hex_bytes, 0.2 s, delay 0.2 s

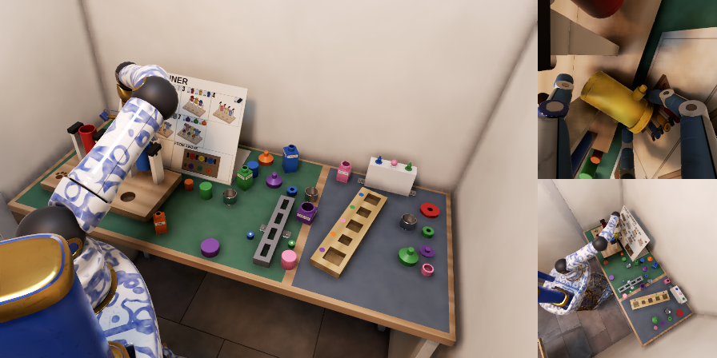R -377 776 998, -4 99 -11, 54 12 83, 98, tips 0 -88 145, 36 21 147, -36 21 147. Base. Camera 838, 3 66 75, 100 -5 0

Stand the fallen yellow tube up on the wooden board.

80080080080080080070E8008008007ED7F57F48127E97F4800800800
